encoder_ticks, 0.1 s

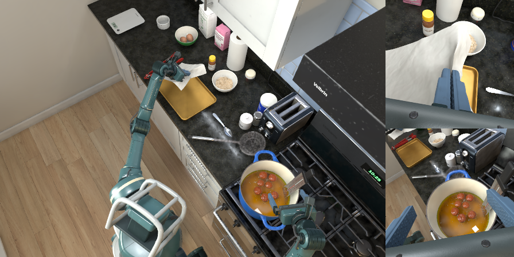R joints 100 35 -30 72 -83 103 -14, 512 -205 1313, 39 72 -58, 88 -48 0, 109. L joints 84 52 -22 49 -127 86 -20, 611 586 1137, 72 0 -69, 1 -100 1, 2. Torso joints 329. Base. Camera 61 -265 2399, 27 39 -88, 82 -57 -1
3185,2450,1708,2862,1103,3222,1887,109,3008,2635,1803,2600,608,3030,1824,2,329,0,0,2048

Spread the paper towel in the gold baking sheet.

3185,2450,1708,2862,1102,3222,1887,109,3009,2635,1803,2599,608,3030,1823,5,329,-3,-15,2046
